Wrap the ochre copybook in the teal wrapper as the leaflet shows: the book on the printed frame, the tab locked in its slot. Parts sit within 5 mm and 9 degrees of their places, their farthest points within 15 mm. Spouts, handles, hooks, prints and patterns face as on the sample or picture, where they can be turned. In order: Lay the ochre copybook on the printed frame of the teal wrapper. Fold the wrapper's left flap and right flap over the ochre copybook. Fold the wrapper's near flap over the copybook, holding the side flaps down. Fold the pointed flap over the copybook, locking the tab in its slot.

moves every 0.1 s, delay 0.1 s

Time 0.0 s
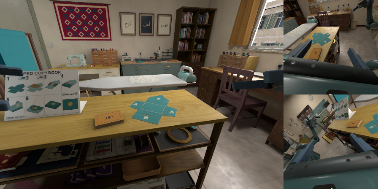C524 R561519312404516522527543586110e618581277 L431520311582525551542536416110e380575248 E486523

hold
R500498500 L500498500
R500494500e500494500 L500494500e500494500
R500488500e500488500 L500488500e500487500
R500481500e500482500 L500482500e500482500
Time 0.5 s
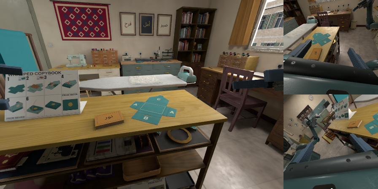C524 R561518312404516522527543586110e618582277 L431520311582525551542535416110e380575249 E486523

R500477500e501477500 L500477500e500477501
R500473500e502473500 L500473500e500474502
R500474500e501474500 L500474500e500475501
R500475500e501476501 L500475500e500476501
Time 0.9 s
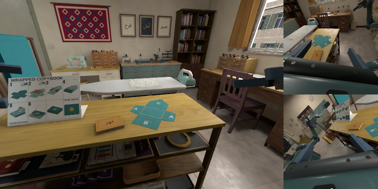C524 R561517312404516522527543586110e619581277 L431519311582525551542535416110e380575249 E486523

R500479500e500479500 L500479500e500479500
R500480500e500480500 L500479500e500479500
R500481500e499481500 L500481500e500480499
R500479500e499480500 L500480500e500479499
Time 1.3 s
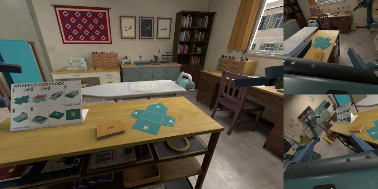C524 R561517312404516522527543586110e619581277 L431518311582525551542536416110e380574249 E486523

R500477500e500478500 L500478500e500478500
R500477500e500478500 L500477500e500477500
R500478500e500478500 L500477500e500478500
R500479500e500479500 L500478500e500478500
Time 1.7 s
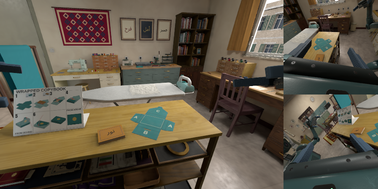C524 R561517312404516522527543586110e619581277 L431519311582525551542535416110e380574249 E486523

R500480500e500480500 L500480500e500480500
R500481500e500481500 L500481500e500481499
R500481500e499481500 L500481500e500481499
R500484500e498484499 L500484500e501483498
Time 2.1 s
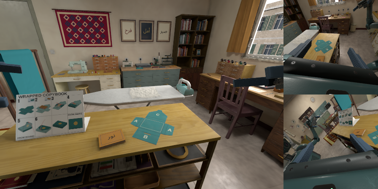C524 R561517312404516522527543586110e619581277 L431519311582525551542535416110e380574249 E486523

R500490500e497489499 L500490500e501488497
R500496500 L500496500
hold
hold
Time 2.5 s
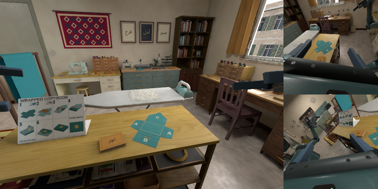C524 R561519312404516522527543586110e618582276 L431521311582525551542536416110e380575248 E486523

hold
hold
B501500499
B505499493
B511497483
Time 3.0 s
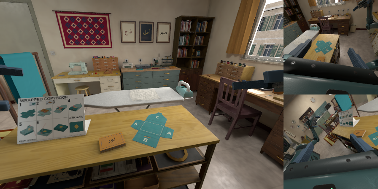C524 R561519312404516522527543586110e618582277 L431521311582525551542536416110e380575248 E486523

B520495471
B528493459
B535490449
B541488440
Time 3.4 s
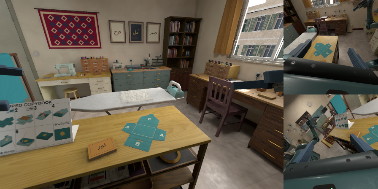C524 R561519312404516522527543586110e617582277 L431521311582525552542536416110e380575244 E486523

B546487432
B550485426
B553484422
B555483419
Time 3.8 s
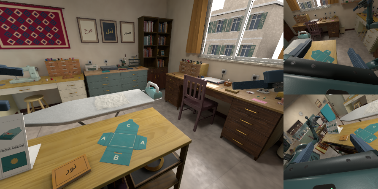C524 R561519312404516522527543586110e617581277 L431521311582525551542535416110e380575242 E486523

B555483418
B554483419
B552484423
B549486427
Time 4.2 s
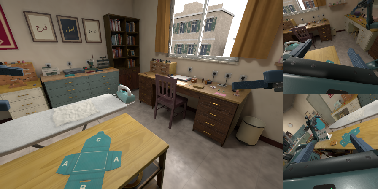C524 R561519312404516522527543586110e617581277 L431521311582525551542535416110e379574242 E486523

B545487433
B540489441
B534490450
B527493460
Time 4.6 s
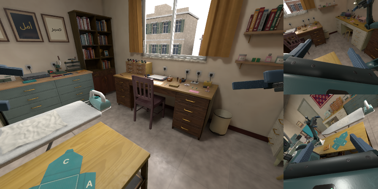C524 R561519312404516522527543586110e617581276 L431521311582525551542535416110e380574244 E486523

B519495472
B511498484
hold
hold
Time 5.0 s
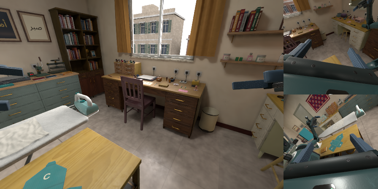C524 R561519312404516522527543586110e618581276 L431521311582525551542535416110e380574248 E486523

hold
hold
hold
E505501
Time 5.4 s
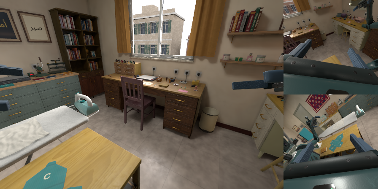C524 R561519312404516522527543586110e618581276 L431520311582525551542536416110e380575248 E486523

E524506
E554514
E590523
E620530
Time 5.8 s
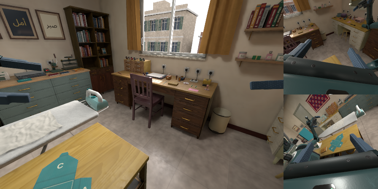C525 R571518304407516534538543582110e624581262 L442520319588525541531536412110e383574263 E492525

E639535
E644536
E634534
E612528
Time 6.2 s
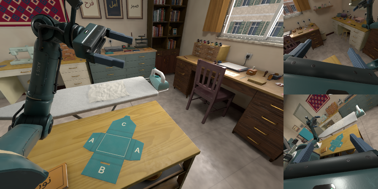C533 R602515256440516578576543549110e624577192 L501516338596525488479536409110e422571322 E525533

E577520
hold
hold
hold
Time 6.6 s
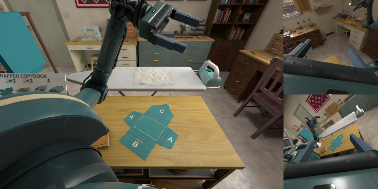C538 R606513223468516593587543522110e606576156 L536515333587525458451536420110e456569343 E544538

hold
hold
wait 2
R498512519497501500460 L483516499499496504500
R496525539494502500460 L467532499498492507500
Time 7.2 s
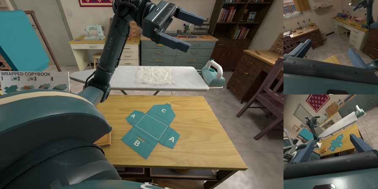C538 R606513223470517594588543521110e605575155 L537515333587525457450535421110e458569344 E544538

R492531548492503500460 L457541499498490509500
R492530548492503500460 L458541498498491509500
R492531547492503500460 L459541498498491510500e466527471
R491531547493503500460 L458541498497491510500
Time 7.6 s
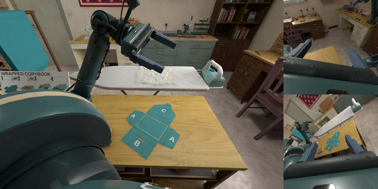C538 R603526242473527592588546513079e605575154 L520531332588535468458527413110e439577336 E544538

R488530547493503499460 L457541499497491510500
R486529546493503499460 L457541498497491510500
R485530545494503500460e516483515 L458541498498490510500e475522459
R483530545494503500460e518501534 L458541498498490510500e464514453
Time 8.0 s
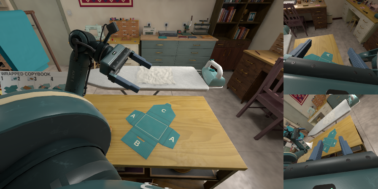C538 R598538261476537590589546505043e609566152 L503548331587545478467518407110e430589322 E544538

R479529545494503500461e518512546 L457541498498491510500e459506448
R477529544494503499500 L456541498497491510500e462502444
R475530542495502499500 L457541498497491510500e465496442
R473530540495502500500 L457540498498491510500e467490441
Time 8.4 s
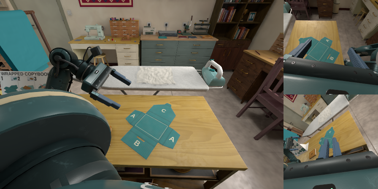C538 R589551279479544587589546498007e615569169 L485565331582555488479511403110e415594300 E544538

R471530538495502500500 L457540498498491510500e471486441
R470530537495502500500 L456540498498490510500e483491447
R469531536495502499500 L456540498497490510500e495498454
R468532534494503499500 L456540498497491509500
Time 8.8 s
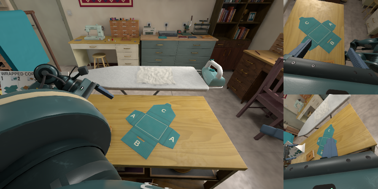C538 R577563295481550585588547493000e616576190 L468582330576565497491506401110e404589276 E544538

R466531532494503500500e487512544 L456540498497491509500
R465532529495502500500e484511540 L456540497497491510500
R464532527495502500500e481513537 L457539497498491510500
R463533525494502500500 L458539497498491510500
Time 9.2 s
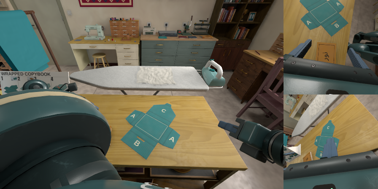C538 R563577308484557581588545486000e610582209 L450599329567575504504502400110e406590261 E544538

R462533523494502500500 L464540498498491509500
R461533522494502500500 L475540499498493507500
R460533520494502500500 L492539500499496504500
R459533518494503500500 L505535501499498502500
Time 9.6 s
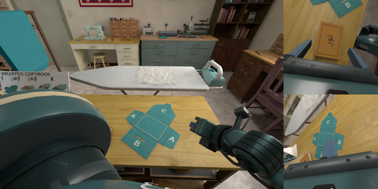C538 R547591318486564576587544479000e599588223 L437616329558581509515500401110e408590251 E544538

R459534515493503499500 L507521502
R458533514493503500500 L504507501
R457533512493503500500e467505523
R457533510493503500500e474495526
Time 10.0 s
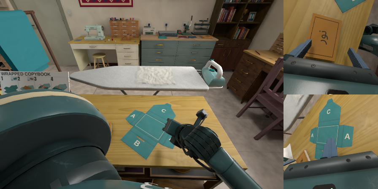C538 R530605325489571570586542471000e585593235 L439623329557582509516499401110e411593250 E544538

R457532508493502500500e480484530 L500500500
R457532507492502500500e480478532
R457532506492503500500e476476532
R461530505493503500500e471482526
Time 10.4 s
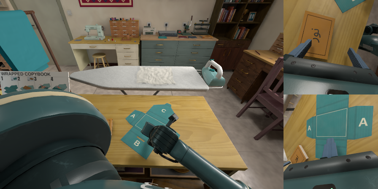C538 R511619328492579561585538463000e575588247 L439623329557582509516500401110e411593250 E544538

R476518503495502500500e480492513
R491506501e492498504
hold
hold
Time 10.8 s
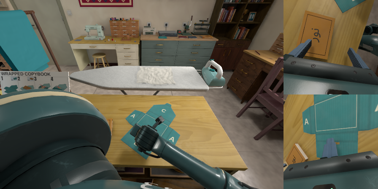C538 R503625329493582557584535459000e566583254 L439623329557582509516500401110e411593250 E544538

L501500513
L502500526
L503501533
L503501530501501500500
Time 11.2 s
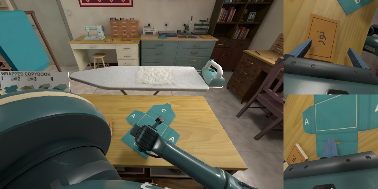C538 R503625329493582557584535459000e566583254 L440623336557582509516499401110e410593255 E544538

R500500499 L502500519
hold
hold
hold
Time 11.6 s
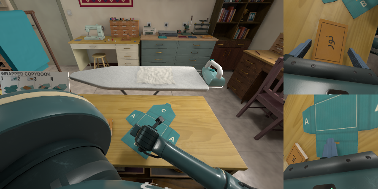C538 R503625329493582557584535459000e566583254 L441623342557582509515500401110e408593263 E544538

hold
hold
L502504500
L504508501
L505510501
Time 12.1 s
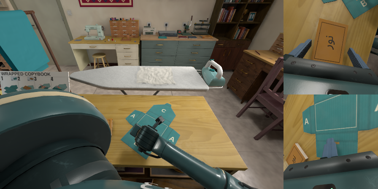C538 R503625329493582557584535459000e566583254 L441624342557582509515500401110e408594263 E544538

L506509502
L507510501
L507511501e507507501
L507511501
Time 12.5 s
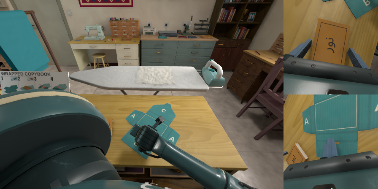C538 R503625329493582557584535459000e566583254 L444628343557582509515500401110e410595263 E544538

L506508501
L503505500
L501502500
hold
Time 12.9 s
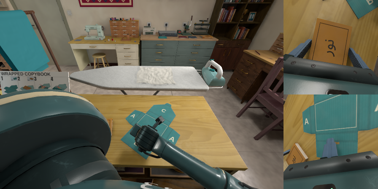C538 R503625329493582557584535459000e566583254 L446631343557582509515500401110e412597263 E544538

hold
L500499500500500500478
hold
hold
hold
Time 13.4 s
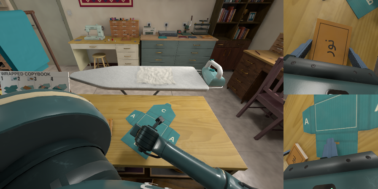C538 R503625329493582557584535459000e566583254 L446631343557582509515500401105e412597263 E544538

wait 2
L500498500
L500493500
L500483501
L501473501
L504470504500502500500
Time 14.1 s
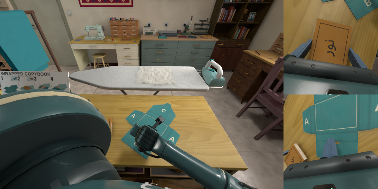C538 R503625329493582557584535459000e566583254 L446628343557582509515500401104e411596264 E544538

L507475509499507499500
L510482514500512499500
L513488517500515500500e487484535
L514492518500516500500e487480537
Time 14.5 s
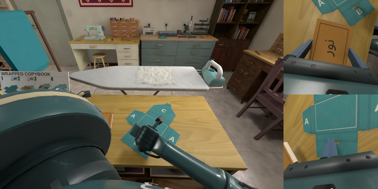C538 R503625329493582557584535459000e566583254 L448618347557582503506500400104e407593272 E544538

L515493518500517500500
L515493519500517499500
L515493519500517499500
L514493519500517500500
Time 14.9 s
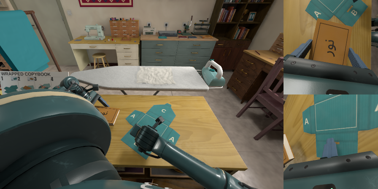C538 R503625329493582557584535459000e566583253 L454615354556582489482500402104e404586288 E544538

L514493519500517500500e499475539
L510494515500513500500e498475531
L505496508e499486515
L501498502e500497503
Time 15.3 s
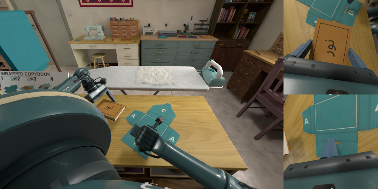C539 R503625329493582557584535459000e566583253 L459612361552582476460499409104e404577304 E544538

R500500500
hold
hold
R499511498
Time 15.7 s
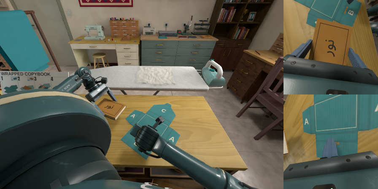C538 R503625329493582557584535459000e566583253 L460612362552582476459500409104e404576305 E544538

R499520497
R500520497
R500512499
R500505500
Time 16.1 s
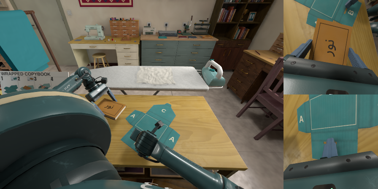C538 R502632328493582557584535459000e566586252 L460612362552582476459500409104e404576305 E544538

R501502499
R503502495500498499500
R506502489500497499500
R510502483500496498500
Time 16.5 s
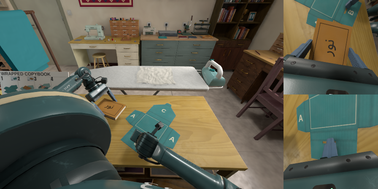C539 R503632327492582557585535461000e566586251 L460612362552582476459500409104e404576304 E544538

R512502481500495497500
R512502480500494497500
R513502479500494497500
R512502478499494497500
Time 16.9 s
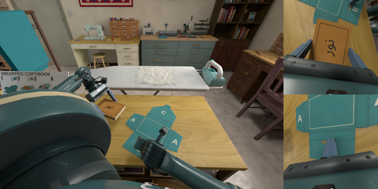C538 R507632320491581557589533468000e574587248 L460612362552582476459500409104e404577305 E544538

R512502480499494497500
R510503482499495497500
R509502486500496497500
R506496492
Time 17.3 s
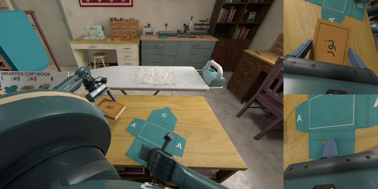C538 R511632312489581557592530475000e581587244 L460612362552582476459500409104e404577305 E544538

R506490497498499499500 L503500499
R513484494492500499500e510485505 L516501492
R524483488486500498500e516479505 L531502485
R534487488483500497500 L539502481
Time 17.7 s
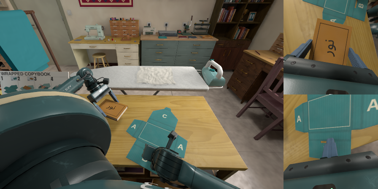C539 R515627309490585551593526474000e585584244 L464612360552582476459500409104e404577304 E544538

R538493493482500497500 L540502481500501499500
R542499500482501497500 L540503481
R545504505482501497500 L540503481500500499500
R548506508482500497500 L540502481
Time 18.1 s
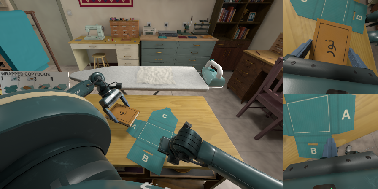C538 R532625307494596528594515469000e592576244 L481614352552582476458500409104e406579305 E544538

R548506508482500497500 L540502481
R548505508482500497500 L541503481
R544505507484500498500 L540503481
R528503504490500499500 L539505482
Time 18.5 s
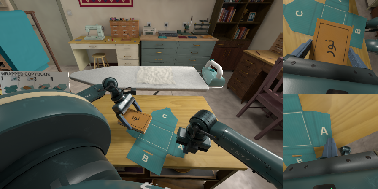C538 R552628311498600503594503467000e593570246 L497615344552582476459500409104e409580309 E544538

R510501501496500499500 L536508483
L532511485e518514508
R500500500 L528513487
L527515489
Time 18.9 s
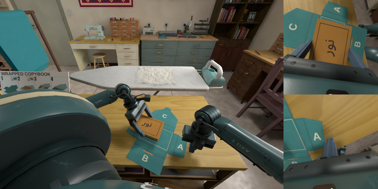C538 R556628312499600496594500467000e592568248 L512619337552582476459500409104e415583315 E544538

L524515490
L515510493
L505504497500500499500
hold
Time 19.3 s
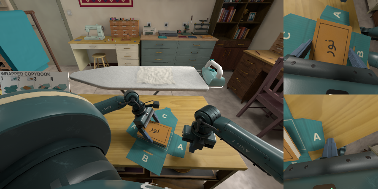C538 R556628312499600497594500467000e592568248 L520624334552582477459500409104e422589316 E544538

hold
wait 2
L504504502501502500500
L507510503501505501500
L506512502
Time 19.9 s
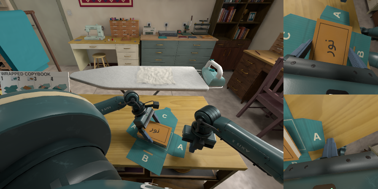C538 R556628312499600497594500467000e593568248 L520625334552582476458501409104e423589316 E544538

L502511501
L500508499
L500505499
L500502500
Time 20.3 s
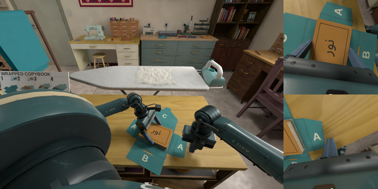C538 R556628312499600497594500467000e593568248 L522630334550583475455501411104e425591316 E544538

L500502500500500500510
hold
hold
hold
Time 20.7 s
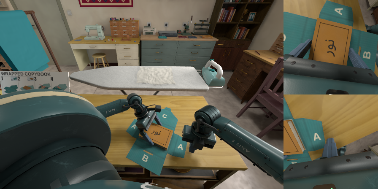C538 R556628312499600497594500467000e592568248 L522631334550583475455501411110e425591316 E544538

L499499500
L497495501
L495490503
L492485505
